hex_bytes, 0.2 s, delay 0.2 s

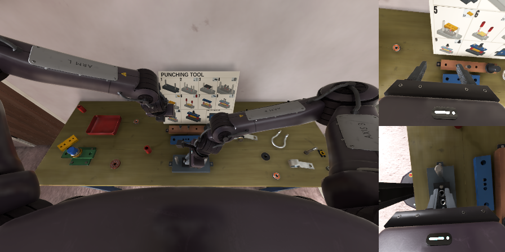R -7 586 186, -37 93 0, 1 0 100, 15. L -120 499 382, 0 91 42, 100 1 -1, 77. Base. Head 0 57. Camera 652, 0 84 54, 100 0 0

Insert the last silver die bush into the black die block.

7E280182C8077F27F3FFB8008008008008008004C7800800800800800
